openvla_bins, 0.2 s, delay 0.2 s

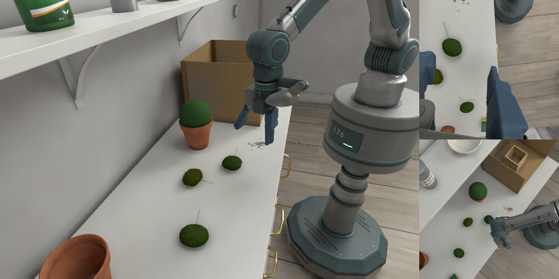R 164 -3 702, 13 83 54, 73 29 -62, 90. Camera 563, -6 -83 -56

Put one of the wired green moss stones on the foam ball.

111 135 159 123 106 110 255
